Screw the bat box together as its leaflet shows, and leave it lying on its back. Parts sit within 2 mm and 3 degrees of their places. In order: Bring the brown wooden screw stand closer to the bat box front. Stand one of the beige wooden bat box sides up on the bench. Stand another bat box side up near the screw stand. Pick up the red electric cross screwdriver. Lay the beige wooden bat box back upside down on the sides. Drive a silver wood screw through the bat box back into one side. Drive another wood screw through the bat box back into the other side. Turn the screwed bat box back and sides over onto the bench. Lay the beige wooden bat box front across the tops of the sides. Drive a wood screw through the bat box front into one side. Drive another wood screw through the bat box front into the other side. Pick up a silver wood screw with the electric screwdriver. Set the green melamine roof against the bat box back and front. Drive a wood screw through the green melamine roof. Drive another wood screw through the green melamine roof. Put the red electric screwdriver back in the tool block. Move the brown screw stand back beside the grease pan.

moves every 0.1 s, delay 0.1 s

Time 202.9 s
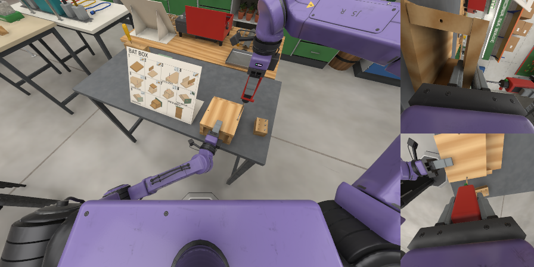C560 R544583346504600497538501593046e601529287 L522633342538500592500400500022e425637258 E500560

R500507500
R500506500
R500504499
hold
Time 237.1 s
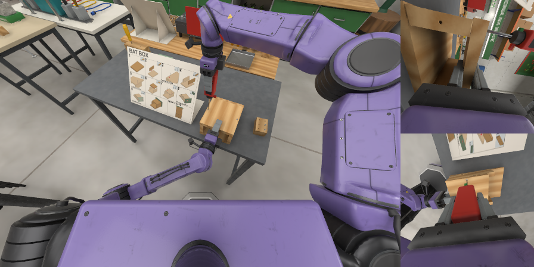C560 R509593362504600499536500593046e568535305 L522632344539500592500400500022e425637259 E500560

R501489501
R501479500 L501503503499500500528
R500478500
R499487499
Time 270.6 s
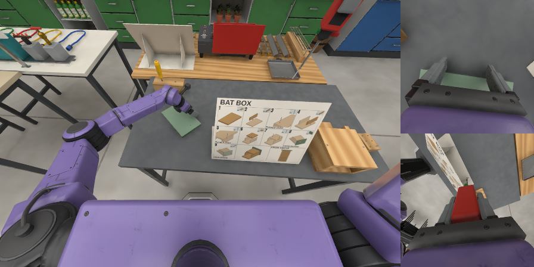C560 R581528352504600498534501594046e585511278 L488654381541585533563500422090e412593300 E500560

R503499497 L523500506500504500500 B495500515
R503499498499501500500 L521500506500504500500 B496500513
R503499497 L518500504 B496500511
R505499496500501500500 L517499503500503500500 B497500508
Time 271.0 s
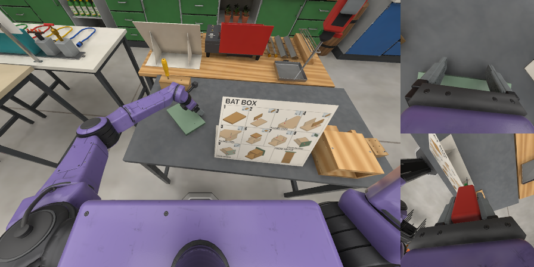C560 R582528351504600497535501594046e586511277 L496654383542585530558500419090e420592303 E500560

R506499495 L515499502 B498500506
R506498495500502500500 L513498501501503500500
R506499496500502500500 L510500501 B499500501
R505499497 L507500501
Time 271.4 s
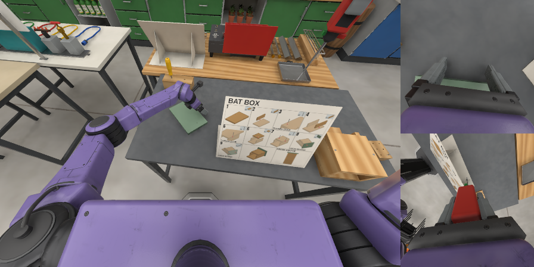C560 R584528350503600497537501593046e587511276 L501653384543585529556500417090e424592305 E500560

R504499497 L505500500
R502498496500501500500 L503499499500501500500
L501499499
hold
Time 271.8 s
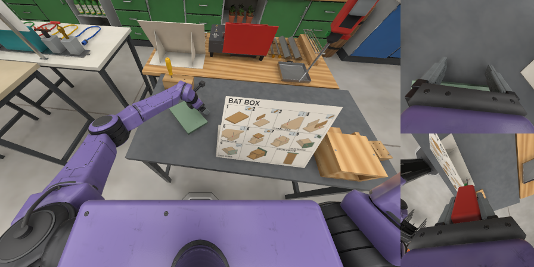C560 R585528349504600497538501592046e589511275 L503654384543585529555500416090e426592305 E500560

hold
hold
L484500492500494500500
L469500484500487500500
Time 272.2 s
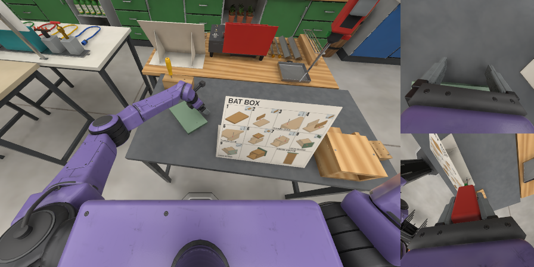C560 R585528348504600497538501592046e589511275 L502653383543585529556500417090e424592305 E500560

L457500476500482500500
L457499473500482499500
L458500469499482500500
L460501468499483500500
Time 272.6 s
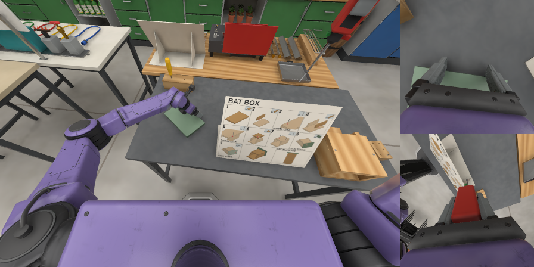C560 R585528349504600497538501592046e589511275 L488653375536585539573500431090e406592298 E500560

L462502466499483500500
L463502466499483500500e464501474
L462502465499483500500
L462502466499484500500
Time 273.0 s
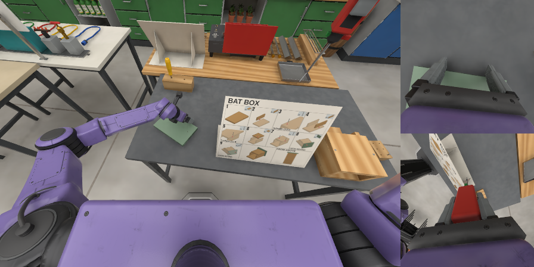C560 R585528349503600497538501592046e588511275 L474653362527585545585500448090e392591289 E500560

L462502465499485500500
L464502464499485501500
L465503462499485501500
L469502464499486501500
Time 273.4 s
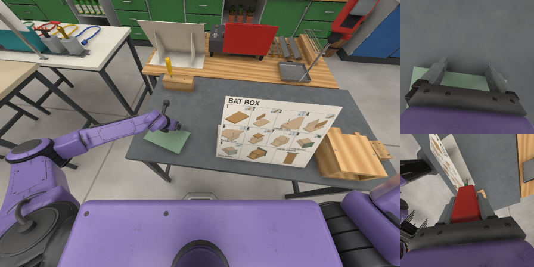C560 R585528349504600497538501592046e589511275 L462653350519585550594500465090e382589278 E500560

L478502474499490500500
L488502486
hold
hold
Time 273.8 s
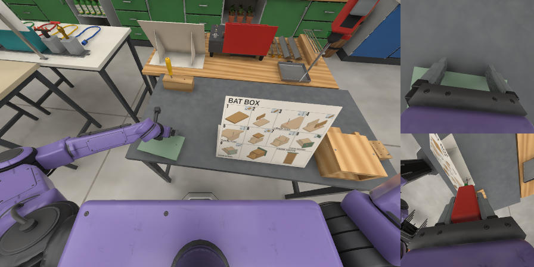C560 R585528349504600497538501592046e589511275 L456653343514585551596500473090e378587273 E500560

hold
hold
hold
L494500488500496500500
L488500476500492500500
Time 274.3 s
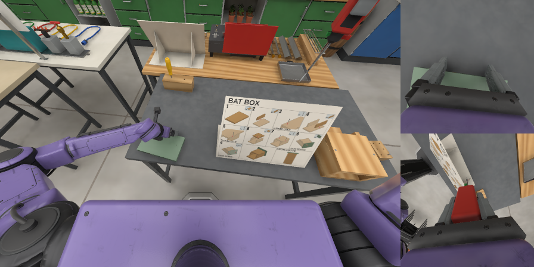C560 R585528349504600497538501592046e589511275 L456653343514585550596500473090e378587273 E500560

L484501466500488500500
L484501465500488500500
L489501475
L494501487500496501500
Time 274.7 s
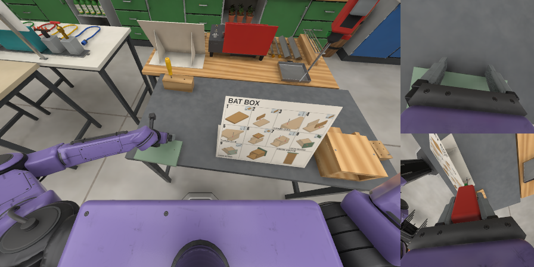C560 R585528349504600497538501592046e589511275 L451653332508585552599499486090e374586266 E500560

hold
hold
L500501500499500500500
hold
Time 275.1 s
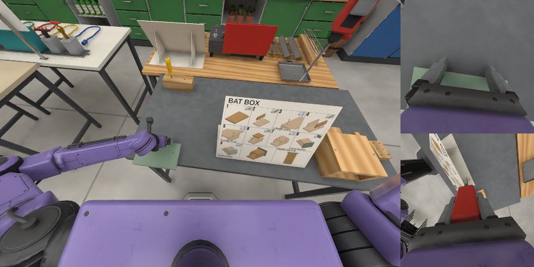C560 R585528349504600497538501592046e589511275 L451653330506585552599500488090e374586266 E500560

hold
L500483502e499497499
L500469505e498493499
L501468505
